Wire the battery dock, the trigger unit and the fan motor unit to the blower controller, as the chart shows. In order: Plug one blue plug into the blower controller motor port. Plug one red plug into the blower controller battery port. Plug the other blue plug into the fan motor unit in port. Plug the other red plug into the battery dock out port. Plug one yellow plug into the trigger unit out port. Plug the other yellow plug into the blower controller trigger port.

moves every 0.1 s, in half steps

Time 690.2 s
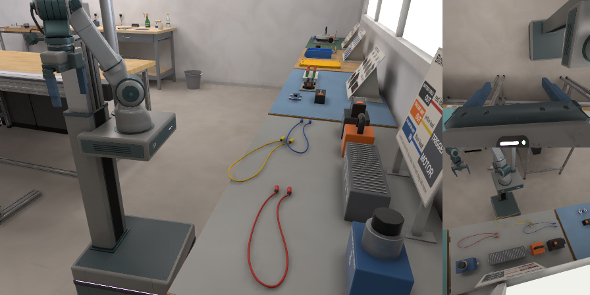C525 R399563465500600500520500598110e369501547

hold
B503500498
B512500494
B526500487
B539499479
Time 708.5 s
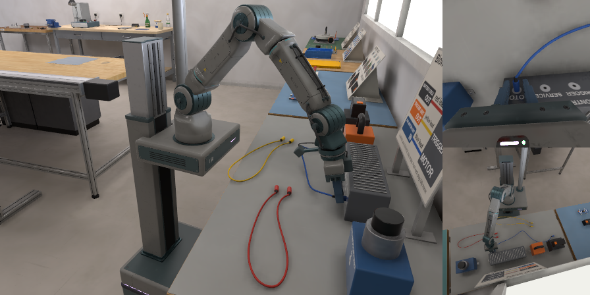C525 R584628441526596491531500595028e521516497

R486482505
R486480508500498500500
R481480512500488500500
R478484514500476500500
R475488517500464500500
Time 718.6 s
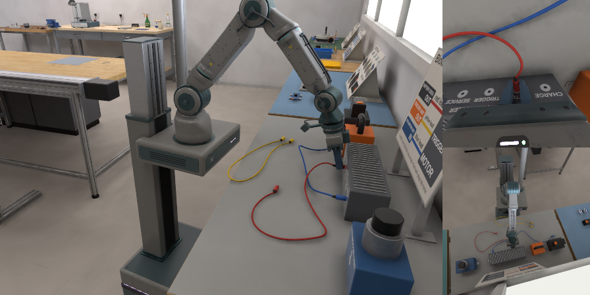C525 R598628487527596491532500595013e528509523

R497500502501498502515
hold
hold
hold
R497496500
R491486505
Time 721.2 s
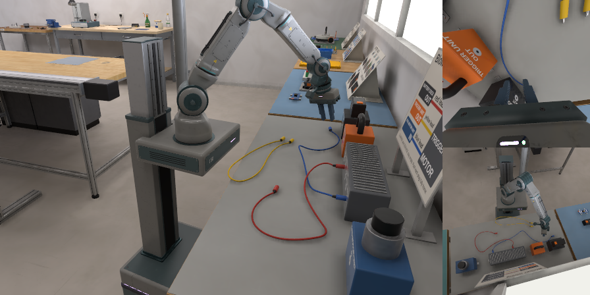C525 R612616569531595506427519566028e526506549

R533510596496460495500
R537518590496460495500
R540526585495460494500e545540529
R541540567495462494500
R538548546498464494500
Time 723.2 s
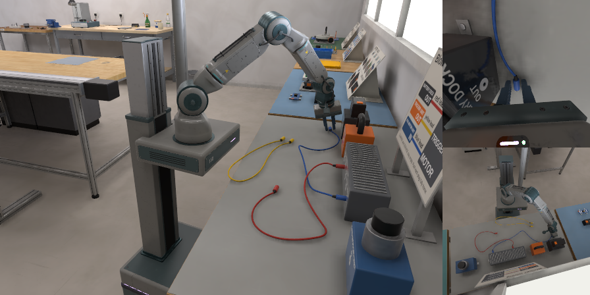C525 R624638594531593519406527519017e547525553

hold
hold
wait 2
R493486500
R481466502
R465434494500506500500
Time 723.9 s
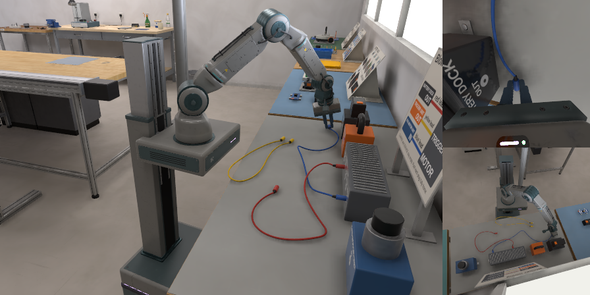C525 R622634594531593519406527519013e545523553

R451414482501514502500
R446406463501520504500
R446412446501522504500
R448420429501524504500
R448428419501524504500
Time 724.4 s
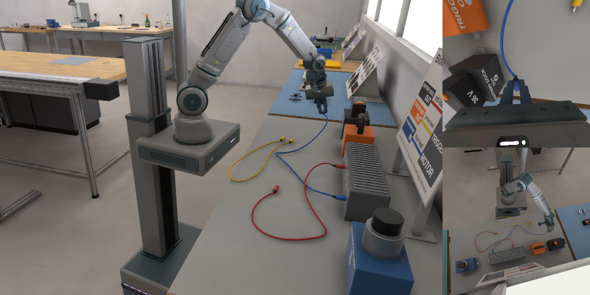C525 R609612582532594514410525536013e527506549

R450436409502524506500
R454442404502522506500
R455448399501522504500
R456452397502522503500
R458454396502524503500
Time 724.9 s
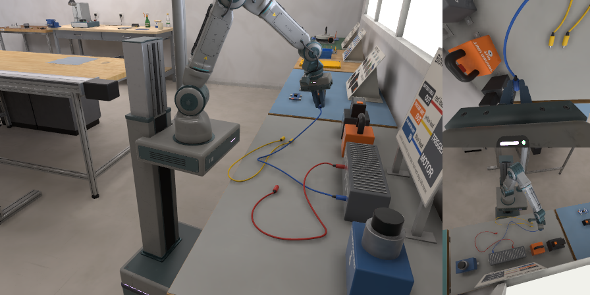C525 R598599558531594510418521553013e508496541

R459456395502524503500
R458458393501522504500
R457462395501522504500
R459464391502522503500
R459466391502524503500
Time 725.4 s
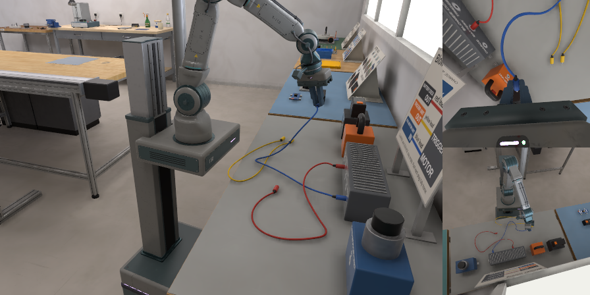C525 R588589531530595506430518569013e494492538

R459470391502524503500
R459472391502522503500
R460476389502522503500
R460480387502524503500
R460484387502524503500
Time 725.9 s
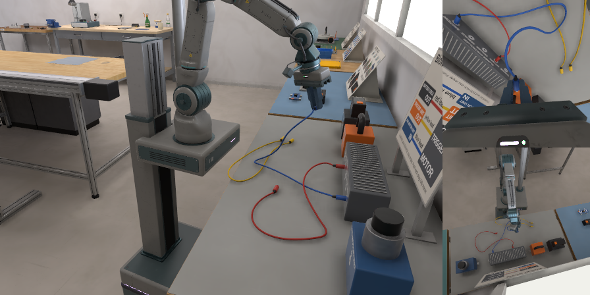C525 R578583504529596502445515582013e488491536

R460486387502522503500
R462492385502522503500
R465498386501524502500
R465504386503524500500
R465508386503522500500
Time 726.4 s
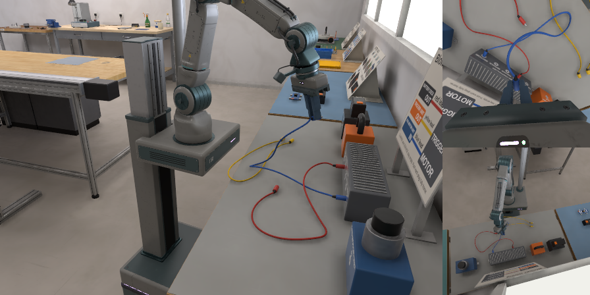C525 R569582475528596499462511592013e490492530

R466514384504522502500
R470522386502522503500
R472530388501524502500
R473536390503524500500
R474544391503524500500e540532437
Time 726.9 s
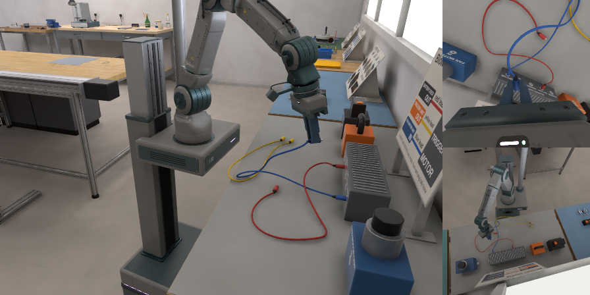C525 R563587450526596497479508597013e498497516

R475550393503522500500e540536434
R479556397503522500500
R479556397503522500500
R481558396503524500500
R482558398503524500500
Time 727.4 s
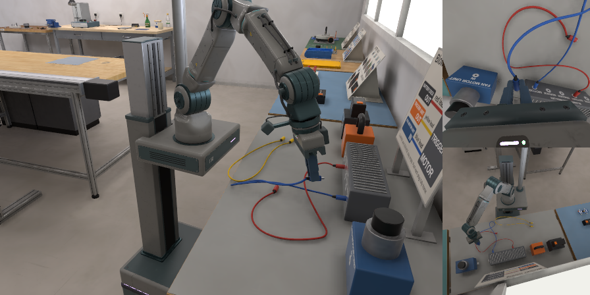C525 R558601423525597496498505600013e507508498

R483560399502524499500
R485562398502522499500
R489564400502522499500
R493564402502522499500
R500564414502522499500
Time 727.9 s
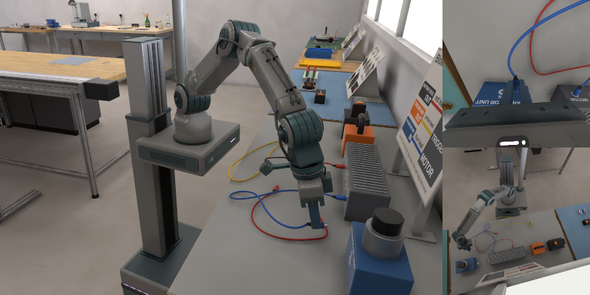C525 R554618396524597494520501598013e512526479

R507558427502522499500
R515548451502518499500
R519532473502514499500
R514516492
R506504498
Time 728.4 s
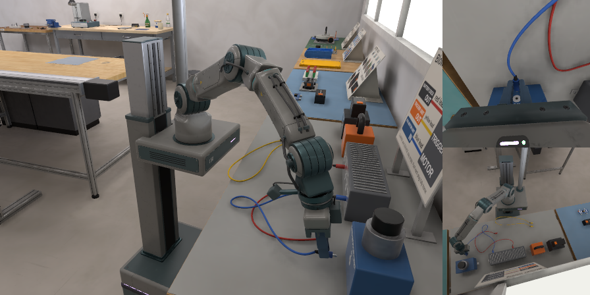C525 R557627387524597493532500595013e515540470

hold
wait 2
R509500495
R518498491
R521500489
R520498490498500501500
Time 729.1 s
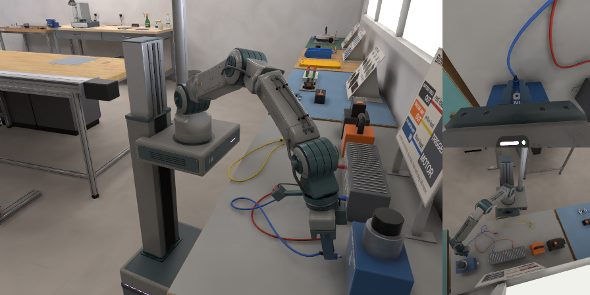C525 R560627386524597493532500595013e516543469

R517500492
R515498493
R514500495
R514500495
R516500495
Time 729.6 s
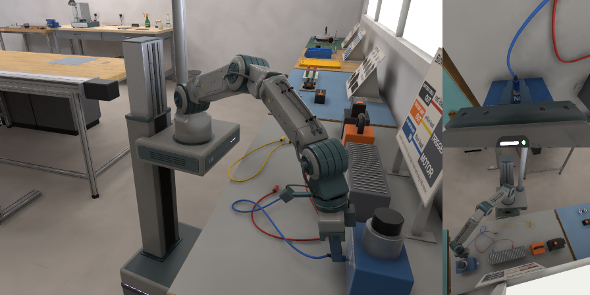C525 R563627384523597492532500595013e518547468

R518500494500500500500
R521500494
R524500492
R527500492
R527500492
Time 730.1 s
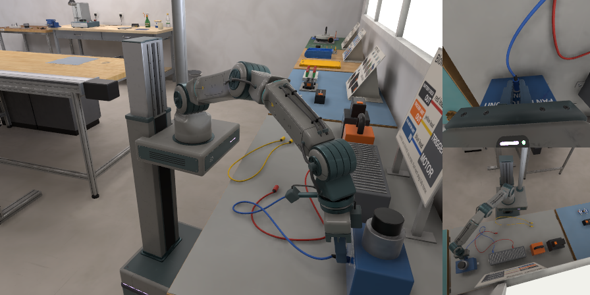C525 R565627383521598493532500595013e519552466

hold
hold
R515500496
R507500500
R503500500
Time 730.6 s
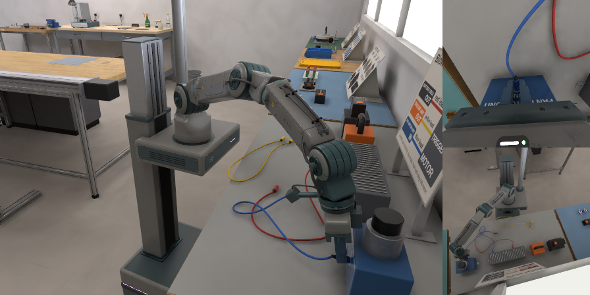C525 R565627383521597493532500595013e519551467

R500500503
R500498503
R498498501
hold
R500498503
R498498501
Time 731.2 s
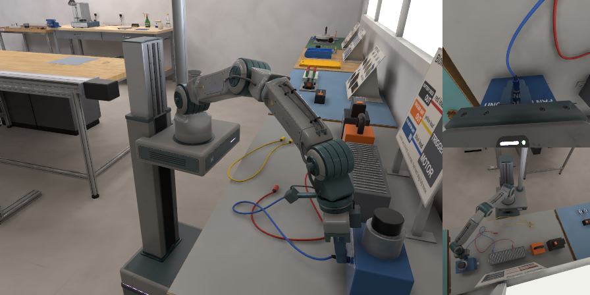C525 R565627383523597492532501595013e519549467

R498498501502500499516
hold
R498498501500500500500
hold
R497494502
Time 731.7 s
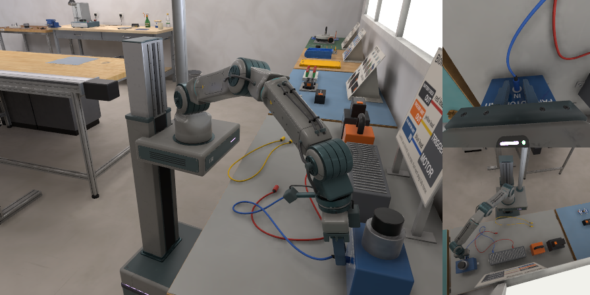C525 R565627384523597492532500595029e519549467

R495480506
R487464520500494500500
R482450539500484500500
R475450560500474500500e485420542
R476460577502466499500e481416547
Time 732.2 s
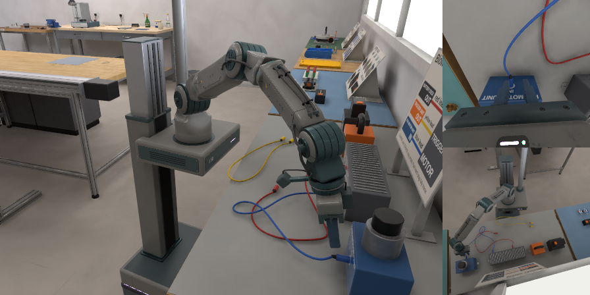C525 R561619390524597494523501597029e516537473

R476476587502462499500
R477486591502460499500
R477494591500460500500
R481498593500458500500
R481502593502458499500
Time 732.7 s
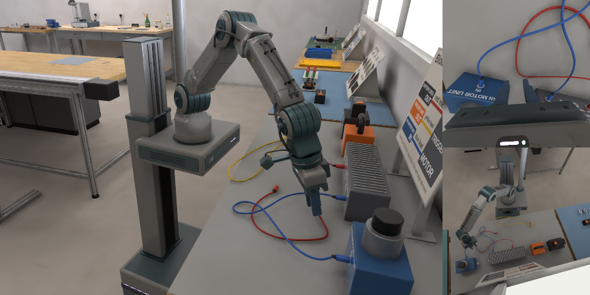C525 R556615413526597502489501599029e509519484

R480504591502460499500
R480504591502460499500
R482504595502458499500
R481504593503458500500
R480506591503460500500
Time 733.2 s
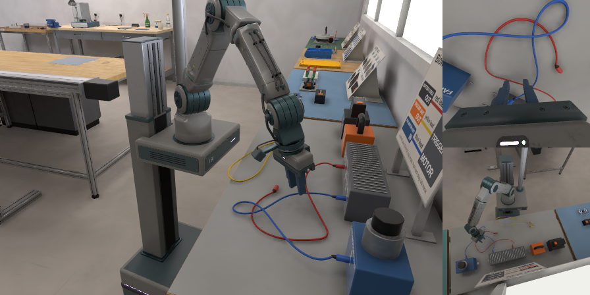C525 R551616436525596512454500589029e502509493

R480508591502460499500
R481512593502460499500
R480518591500460500500
R482526587501458502500
R483534579503458500500
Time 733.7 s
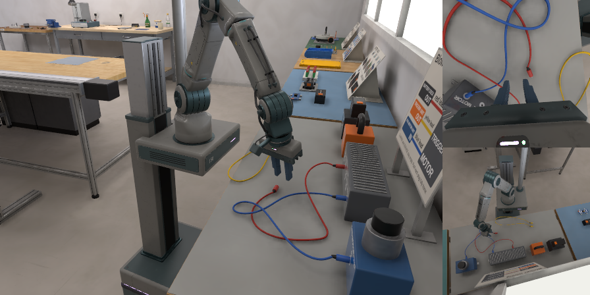C525 R546620459519596520427501568029e498503500

R485546562503460500500
R491548540502466499500
R495540519502472499500
R498524507502482499500
R498510501
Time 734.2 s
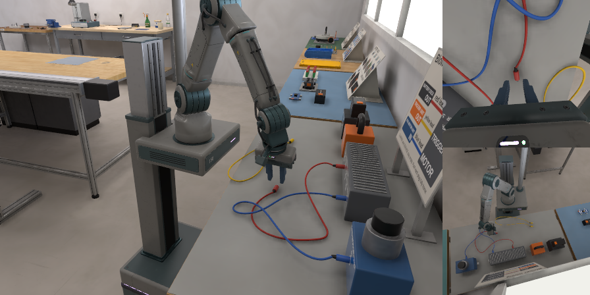C525 R543629468514596526411500546029e499505497

hold
hold
R501520502498496501500e515510496
R502538503500494503500
R502546503
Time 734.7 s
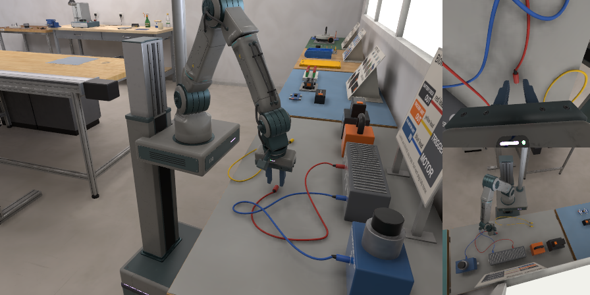C525 R543633469512596526410500543029e502508495

R500538500
R498524501
R500512500
hold
R500500500
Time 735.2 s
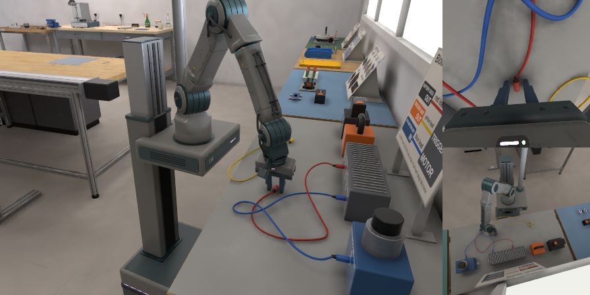C525 R544639469512596527409499543029e503510492

R500500500500500500471
hold
hold
hold
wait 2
R501482504
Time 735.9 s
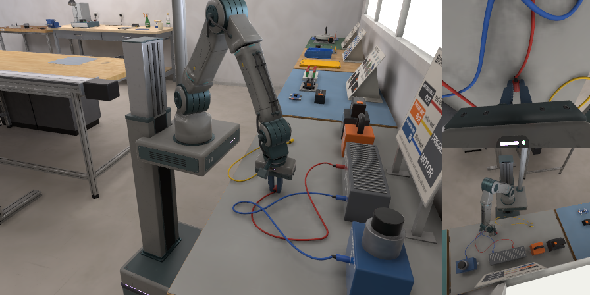C525 R544639469512596527409499543013e503510492

R505460509500502500500
R518438529499512498500
R533432553500522500500
R546440576502528499500
R556454588502530499500
